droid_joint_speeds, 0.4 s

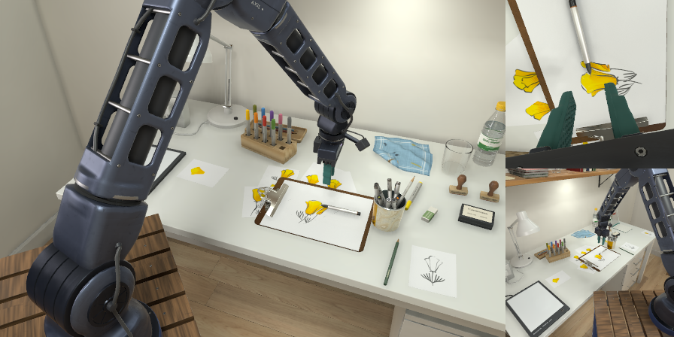R joints -31 35 -11 108 10 39 58, 773 181 125, 0 0 -100, -69 -72 0, 32. Camera 246 -616 862, 28 75 -60, 92 -38 -3

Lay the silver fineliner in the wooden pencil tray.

[0.11, 0.18, 0.04, -0.06, 0.04, -0.12, -0.10, 0.81]
